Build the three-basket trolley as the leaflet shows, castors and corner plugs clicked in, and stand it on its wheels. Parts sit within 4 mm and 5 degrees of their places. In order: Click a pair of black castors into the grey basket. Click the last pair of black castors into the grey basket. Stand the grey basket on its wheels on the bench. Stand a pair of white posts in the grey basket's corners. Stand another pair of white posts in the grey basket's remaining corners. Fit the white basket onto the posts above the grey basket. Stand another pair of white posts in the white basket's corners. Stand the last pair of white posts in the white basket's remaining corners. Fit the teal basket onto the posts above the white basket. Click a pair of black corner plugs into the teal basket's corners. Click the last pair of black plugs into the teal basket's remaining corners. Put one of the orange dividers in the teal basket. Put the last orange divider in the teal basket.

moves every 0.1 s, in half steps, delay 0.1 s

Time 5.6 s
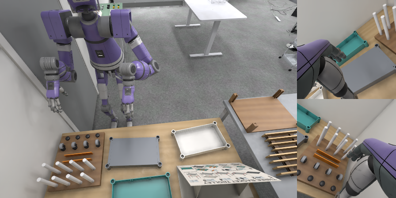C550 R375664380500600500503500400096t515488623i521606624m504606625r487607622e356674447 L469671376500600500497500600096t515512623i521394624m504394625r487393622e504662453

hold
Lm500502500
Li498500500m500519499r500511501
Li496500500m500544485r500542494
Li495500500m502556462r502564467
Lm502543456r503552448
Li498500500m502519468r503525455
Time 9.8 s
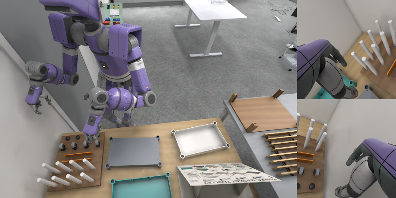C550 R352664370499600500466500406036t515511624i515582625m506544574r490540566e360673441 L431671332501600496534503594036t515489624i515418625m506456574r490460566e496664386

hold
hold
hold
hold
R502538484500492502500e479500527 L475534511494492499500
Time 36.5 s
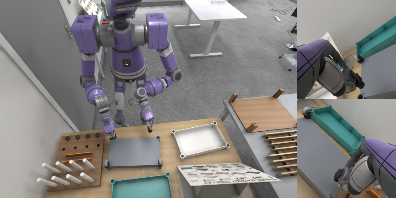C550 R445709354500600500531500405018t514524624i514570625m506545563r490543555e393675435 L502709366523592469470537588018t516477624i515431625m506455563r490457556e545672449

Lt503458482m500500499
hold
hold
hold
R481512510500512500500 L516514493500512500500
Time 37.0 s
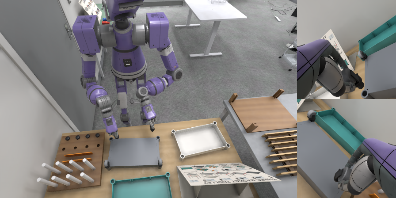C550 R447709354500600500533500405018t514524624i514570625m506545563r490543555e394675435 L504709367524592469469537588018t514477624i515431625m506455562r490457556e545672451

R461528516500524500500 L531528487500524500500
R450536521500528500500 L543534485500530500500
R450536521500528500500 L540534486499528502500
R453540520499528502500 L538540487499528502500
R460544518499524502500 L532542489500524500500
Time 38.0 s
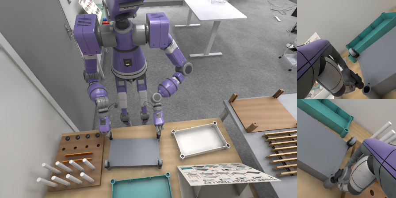C550 R433721360500600500504500400018t514524624i514570625m506545563r490543555e394676450 L516721363514592463496537593018t514477624i515431625m506455562r490457556e561662452

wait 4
L498500499
hold
hold
hold
R501510498 L498510499
R503520497 L496518498
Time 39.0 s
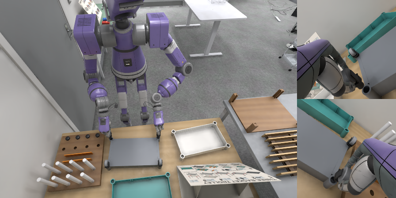C550 R433721360500600500504500400018t514524624i514570625m506545563r490543555e394676450 L515721363514592464496537593018t514477624i515431625m506455562r490457556e561662452

R503522497 L496520498
R501514498 L498514499e496502494
R501510498 L500512500
R500510500 L500510500
R500510500 L500510500
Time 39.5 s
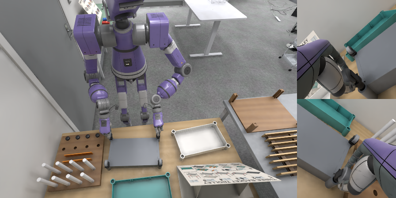C550 R434725359500600500504500400018t514524624i514570625m506545563r490543555e395676449 L515725362514592464496537593018t514477624i515431625m506455562r490457556e559663452

R500510500 L500510500t506458481
hold
hold
hold
L500500500
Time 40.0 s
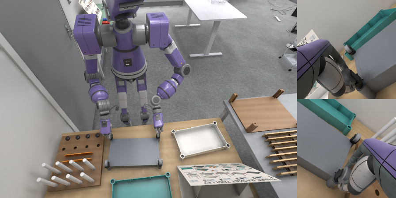C550 R434727359500600500504500400018t514524624i514570625m506545563r490543555e396676449 L515727362514592463496537593018t515477624i515431625m506455562r490457556e558664452

R500504500 L500502500
R500508500 L500506500
R500510500 L500510500
R500510500 L500512500
R500510500 L500510500
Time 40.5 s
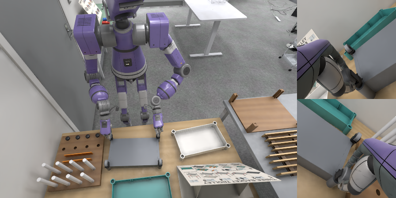C550 R434729359500600500504500400018t514524624i514570625m506545563r490543555e396676450 L515728362514592464496537593018t515477624i515431625m506455562r490457556e558664452

R500510500 L500510500
R500510500 L500510500
R500512500 L500512500
R500514500 L500514500
R500518500t506542481 L500516500
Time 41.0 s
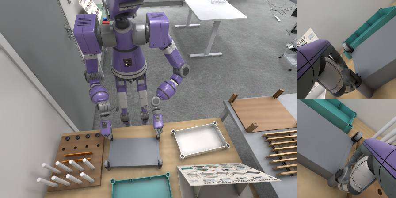C550 R434730359500600500504500400018t514524624i514570625m506545563r490543555e396676450 L515731362514592463496538593018t515476624i515431625m506455562r490457556e557665452

R500522500 L500520500t505460482
R500524500 L499520497
R501502498500500500500 L499500497
R500500500502500501500 L500500496
hold
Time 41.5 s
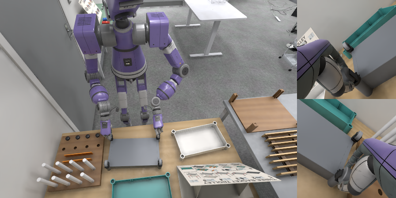C550 R434731359500600499504499400018t514524624i514569625m506545563r490543555e396677450 L515731363514592463496538592017t514474623i514428625m506455562r490457556e556665452

hold
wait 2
L497502501
R500502500502500501500 L498500499
R499492497504500500500 L497492497504500500500
R500482496506500500500 L498480495511500500500
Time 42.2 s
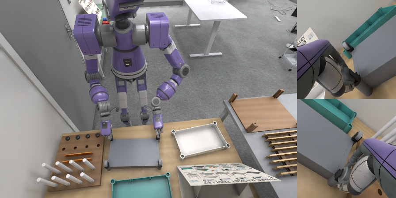C550 R434731359500600500504500400018t515524624i514569625m506545563r490543555e396677450 L515731362514592463496537593017t514474623i514429625m506455562r490457556e556665452

R499472497509500499500 L496470498514500502500
R498468506513498501500 L495466507514500502500
R497468514513498501500 L494466515515500500500
R495466517513498501500 L492466520517498500500
R495468524513498501500 L491466529517498500500
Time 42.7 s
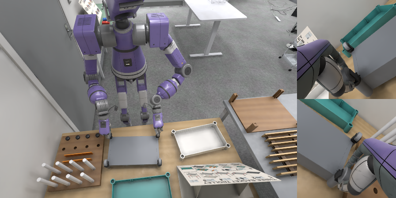C550 R433724360499600508505508400018t515524624i514569625m506545563r490543555e395676446 L514725363513596474496527596017t514474623i514429625m506455562r490457556e560663449

R493468527513498501500 L490468535517498500500
R491468537513498499500 L490466546519498501500e516484498
R491466544513496499500 L488464551521498502500
R489466547515496500500 L488464556521496502500
R491468548516496502500 L487468557522496500500
